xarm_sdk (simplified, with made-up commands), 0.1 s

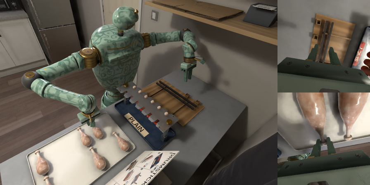R 329 -403 28, -17 0 -98, -2 -100 0, 20. L 544 231 196, 26 -1 -97, -2 -100 0, 36. Base. Camera 865 -545 754, -52 52 -68, 66 75 6
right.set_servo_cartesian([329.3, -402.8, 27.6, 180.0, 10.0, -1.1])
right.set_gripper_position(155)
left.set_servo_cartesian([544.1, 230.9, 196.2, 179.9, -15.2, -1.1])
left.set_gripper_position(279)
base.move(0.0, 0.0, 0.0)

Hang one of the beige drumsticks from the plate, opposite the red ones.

right.set_servo_cartesian([333.4, -403.5, 37.2, 179.9, 9.0, -1.1])
right.set_gripper_position(131)
left.set_servo_cartesian([544.2, 231.1, 196.1, 179.9, -15.2, -1.2])
base.move(0.0, 0.1, 0.0)
